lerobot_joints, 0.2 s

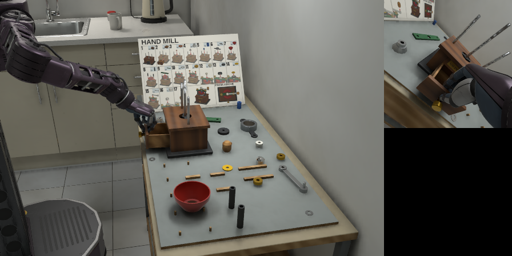R joints 76 93 -108 121 28 -42 74, 394 -392 77, 5 -3 -100, 97 -23 6, 2, tips 12 31 105, 20 46 105, 6 45 105, -9 36 47, -19 35 43. Torso joints 676. Base. Camera 56 -1455 656, 38 80 -46, 90 -43 0
{"j1.pos": 76.4, "j2.pos": 92.9, "j3.pos": -107.9, "j4.pos": 121.0, "j5.pos": 28.2, "j6.pos": -42.2, "j7.pos": 73.8, "grip.pos": 2, "thumb_x.pos": 12.4, "thumb_y.pos": 31.1, "thumb_z.pos": 104.7, "index_x.pos": 19.7, "index_y.pos": 45.7, "index_z.pos": 105.2, "middle_x.pos": 5.6, "middle_y.pos": 45.2, "middle_z.pos": 105.1, "ring_x.pos": -9.0, "ring_y.pos": 35.8, "ring_z.pos": 46.6, "little_x.pos": -18.6, "little_y.pos": 35.4, "little_z.pos": 42.8, "t1.pos": 676.2, "forward.pos": 0.0, "left.pos": 0.0, "turn_left.pos": 0.0}

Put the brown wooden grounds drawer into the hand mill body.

{"j1.pos": 76.7, "j2.pos": 90.3, "j3.pos": -106.8, "j4.pos": 117.2, "j5.pos": 30.9, "j6.pos": -41.5, "j7.pos": 71.8, "grip.pos": 0, "thumb_x.pos": 15.4, "thumb_y.pos": 63.3, "thumb_z.pos": 87.7, "index_x.pos": 15.6, "index_y.pos": 27.0, "index_z.pos": 95.3, "middle_x.pos": 2.7, "middle_y.pos": 23.9, "middle_z.pos": 89.8, "ring_x.pos": -9.1, "ring_y.pos": 36.0, "ring_z.pos": 46.3, "little_x.pos": -18.3, "little_y.pos": 35.4, "little_z.pos": 43.0, "t1.pos": 676.2, "forward.pos": -0.1, "left.pos": 0.0, "turn_left.pos": 0.0}
